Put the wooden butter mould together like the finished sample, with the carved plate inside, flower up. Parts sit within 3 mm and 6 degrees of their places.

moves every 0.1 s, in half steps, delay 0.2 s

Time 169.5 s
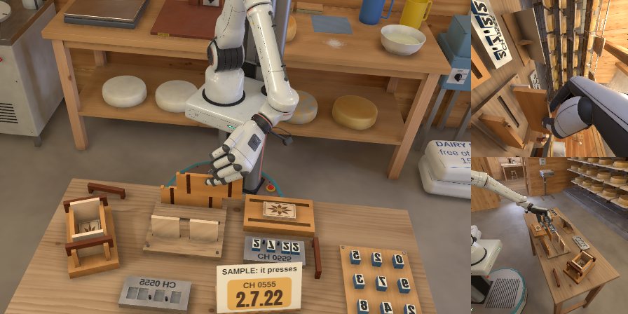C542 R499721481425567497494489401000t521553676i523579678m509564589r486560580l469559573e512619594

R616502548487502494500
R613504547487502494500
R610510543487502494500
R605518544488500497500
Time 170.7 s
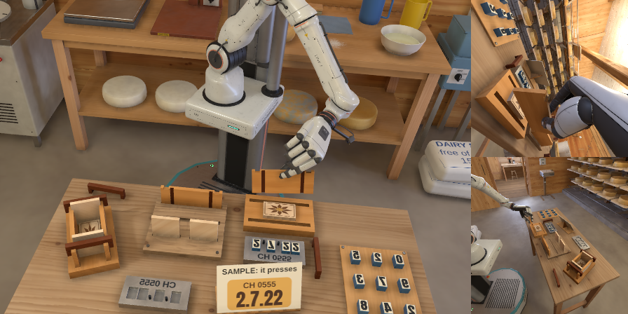C542 R548735500430569483491468406000t521553676i523579678m509564589r486560580l469559573e536627592

hold
hold
hold
R499502502498500499500
R499506502496498498500
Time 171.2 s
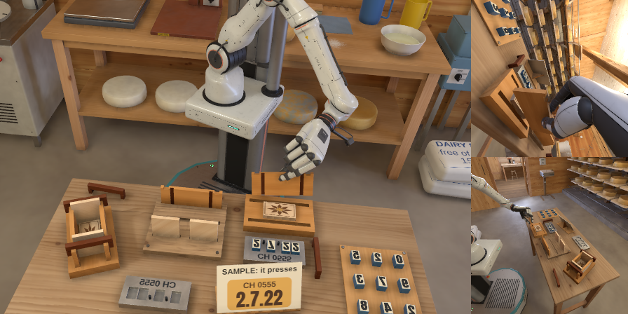C542 R548736500430569483491468406000t521553676i523579678m509564589r486560580l469559573e536627591

R499510502494498499500
R497510501494498499500
R497510501494500498500
R498508499496500498500
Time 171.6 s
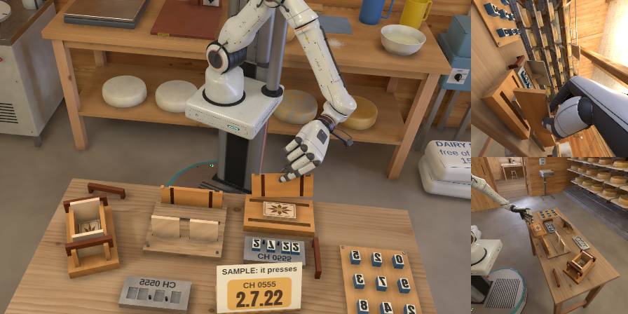C542 R548738500430569480492465407000t521553676i523579678m509564589r486560580l469559573e537628591

R498508499
R498508499
R498508499
R498506499
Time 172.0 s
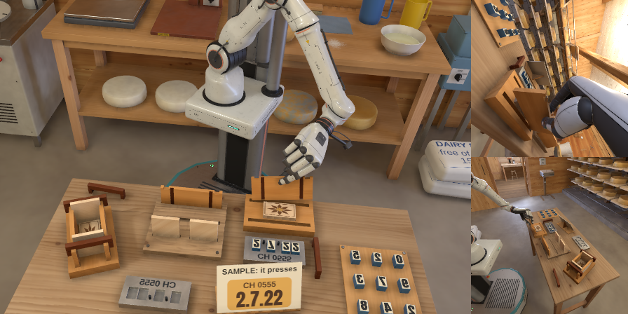C542 R548740499431569479492464407000t521553676i523579678m509564589r486560580l469559573e538629590

R497506501
R498504504
R499502508
R498498504504500500500
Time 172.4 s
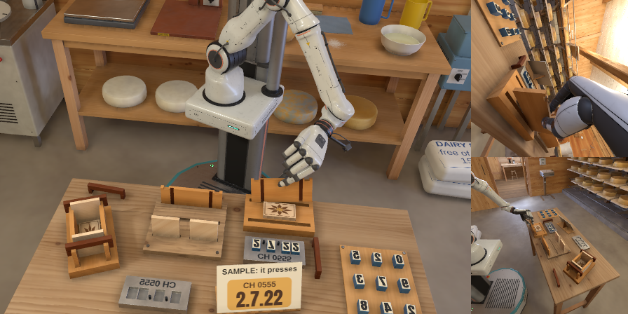C542 R548742499431569479492464407000t521553676i523579678m509564589r486560580l469559573e539630589

R495498496510500498500
R493498491514500497500
R494498489516498498500
R496500489516498498500
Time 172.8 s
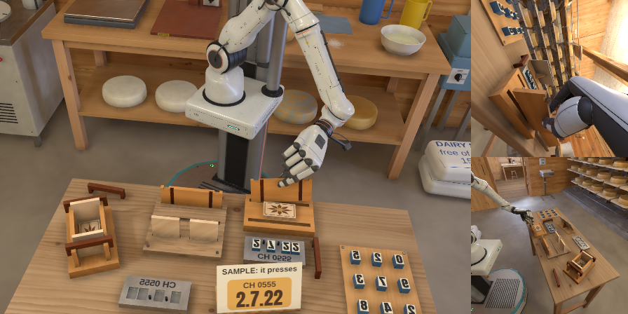C542 R548742499431571484492471405000t521553676i523579678m509564589r486560580l469559573e537629589

R494500489516500498500
R494500489515500500500
R494502489515498500500
R496502489514498497500
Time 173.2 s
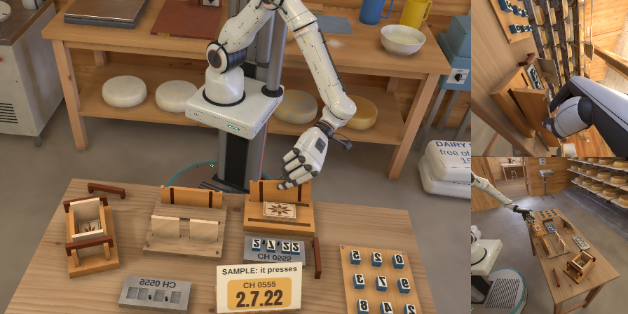C542 R547743496431572492493483402000t521553676i523579678m509564589r486560580l469559573e535629588

R496502489514500497500
R496504489513500501500
R499508493509498504500
R501510498505500509500
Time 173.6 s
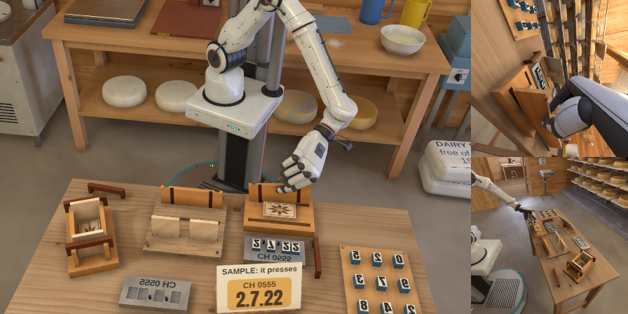C542 R547744494431572500493493400000t521553676i523579678m509564589r486560580l469559573e535630585

R502508501500500509500
R506508502500500509500
R506508501500500509500
R506508501499500506500
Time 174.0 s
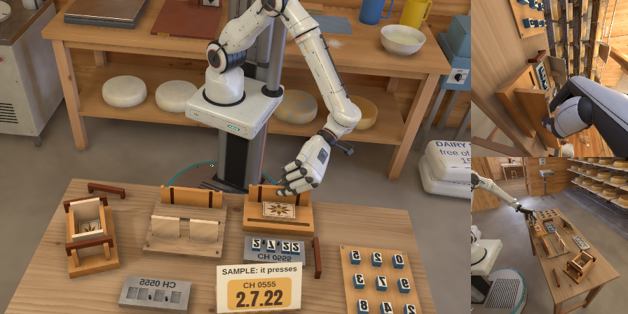C542 R547745494427568501494494400000t521553676i523579678m509564589r486560580l469559573e538633583

R504506500500500504500
R502504501
hold
hold
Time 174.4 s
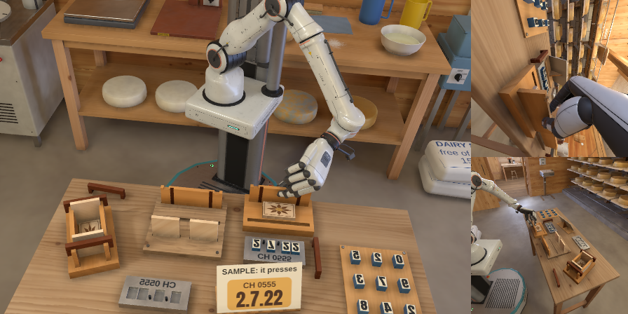C542 R548746494424565501494494400000t520553676i523579678m509564589r486560580l469559573e541635581

R501502503500500500500t503518494i503482493
Rt501500500i500499500
R499500502t500499500i500501500
R499498502t500499500i500501500
R499492502t501499499i500502499
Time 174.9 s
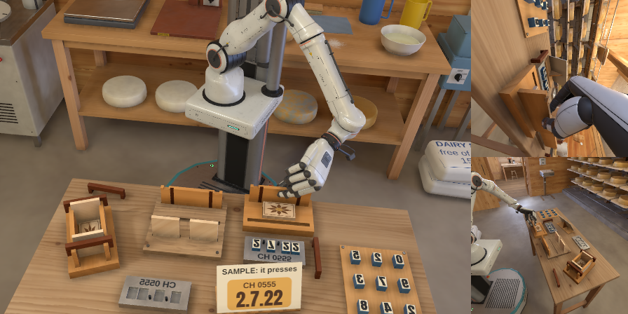C542 R549746494424565501494494400000t520551676i523581678m509564589r486560580l469559573e541635581

R497484501t501498500i500502500
R495468502t501492500i499509500m500497504r500499502l501498503
R487454501t501486500i499514500m500499505r500497509l501497505
R459460500t501487500i499513500m500499510r500498508l501497508
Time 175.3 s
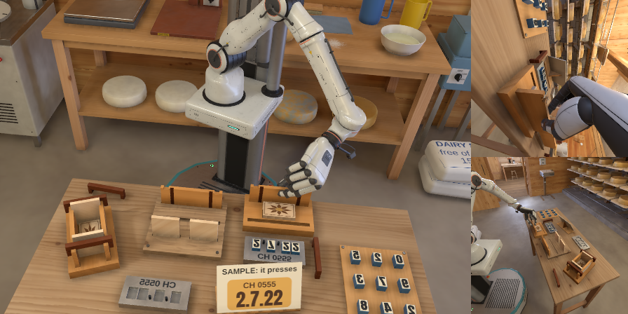C542 R548743494424565501494494400005t521548676i523585678m509563590r486560581l469559573e539634582

R425476498502500501500m499501507r500499504
R398486495m499500504r500500503l500499505
R385488494502500501500m500500503r500500503
R376490494502500501500m500500503l501500503
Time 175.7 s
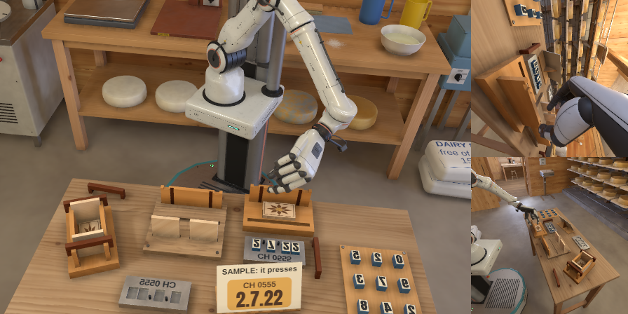C542 R534737493424565502494495400024t522535676i522598678m509563599r486557589l470555582e530627586

R371494496502500501500m500500503r500500503
R369496495502500501500m500500503
R375496496502500501500m500500503
R389496495502500501500
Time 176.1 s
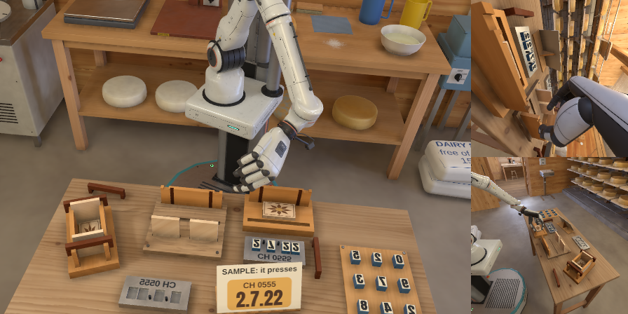C542 R506736492424565503494498400025t521534676i522598678m509562603r486557593l470555585e517622589

R401500496m500500502r500500501
R418504497501500503500
R437508499
R463514499
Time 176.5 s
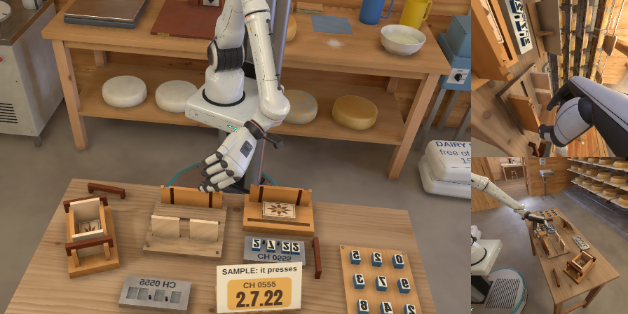C542 R484736491424565505493500400024t521534676i522598678m509562605r486557594l470555585e509620591

R485520500
R497516501
R499508502
hold
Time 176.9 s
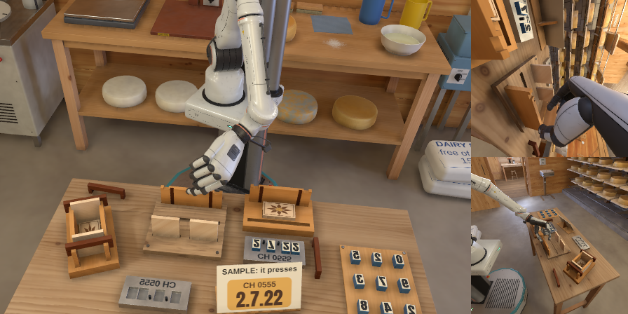C542 R479740490423564505493500400024t521534676i522598678m509562605r486557594l470555585e509621589

hold
hold
R499506502t500504501i500495500
R499512502
R498520504t500504500i500495500
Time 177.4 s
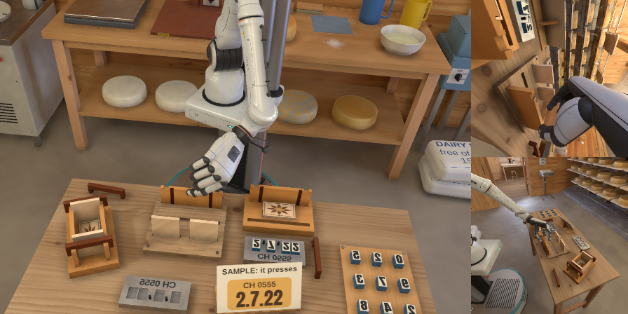C542 R479741490423564505493499400021t522536677i522596678m509562605r486557594l470555585e509621588

R498526504498500499500t500506500i500495500
R499524502i500495500
R499518502t500505500i500494500
R499512502t499505500i500494500
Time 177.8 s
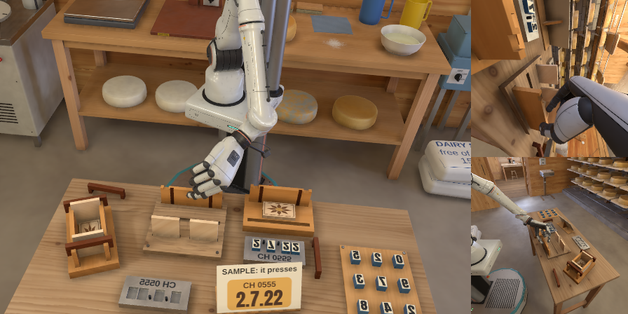C542 R479746490423564504493499400013t522542677i522590678m509562606r486557594l470555585e510623584

R498506504t499505500i500494500
R499502502t500505500i501494500
Rt500505500i501494500
Rt500505500i501494500
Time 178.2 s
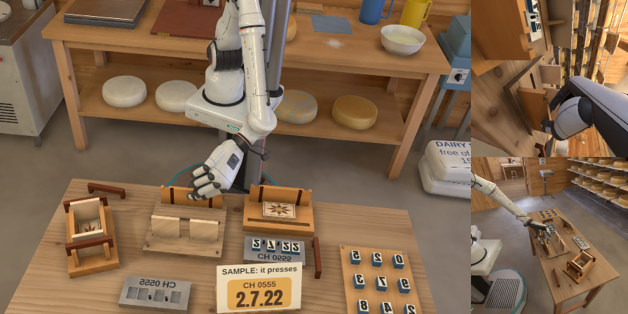C542 R479748490423564504493499400003t521548677i522583679m509562606r486557594l470555585e510624583

Rt500503500i500498500
Rt501513496i502486495m500500498r500500498l500500498
Rt503527489i505473488m500499495r500500496l500500496
Rt504537484i507464482r500500496l501500496
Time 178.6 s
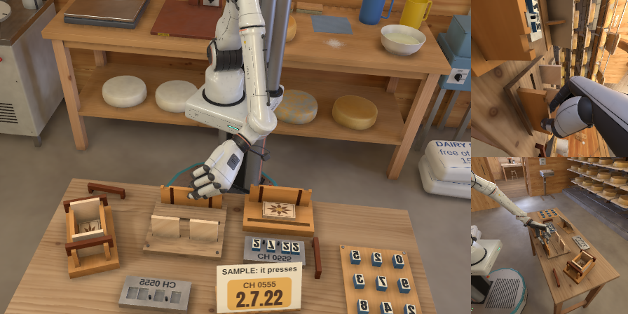C542 R479748490423564504493499400000t521551677i523579679m509562604r486557593l470555584e510624583

Rm500500495r500500496l501501496
Ri505464482m500500495r499500496l501501496
R498496504r499500496
R498492504m500500496r500501496l500501497
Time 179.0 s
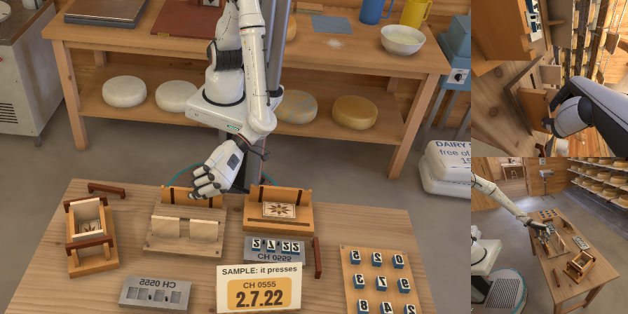C542 R479748490423564504494499400000t521552676i523578678m509562597r486557587l470556578e510624583

R499484502m500500496r500501496l500501497
R499474502
R499458502m500500496r500501497l500501497
R499440502
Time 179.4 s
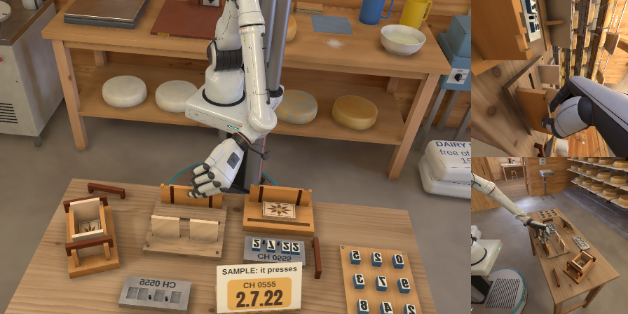C542 R479744490423564504494499400000t521552676i523578678m509562593r486558583l470558575e510622585

R502418501499504497500t505536485m500501497r499502498l500501498
R504402500498508495500
R512390497491518485500m500502498r499502498l500501499
R520390494484528476500
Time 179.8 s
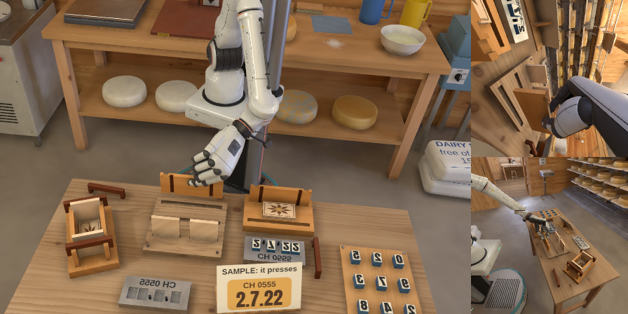C542 R480729490425566505491498400000t521552676i523578678m509563590r486560580l469559573e507618596

R527418492480538470500
R529456493479544467500
R530482491480546465500
R530492491480546465500
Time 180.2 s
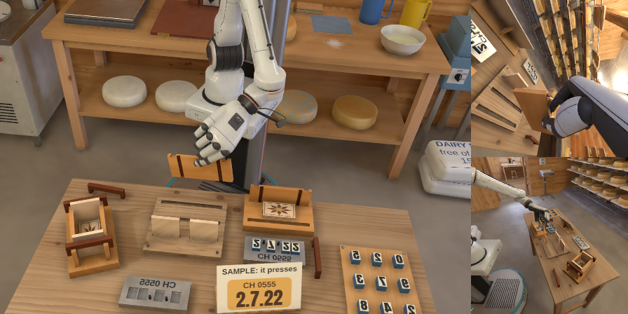C542 R487713489443581512465489407000t521552676i523578678m509564589r485560579l469560572e505616602

R529494493482548466500
R528494495484548467500
R529494498484548467500
R529496498486548468500
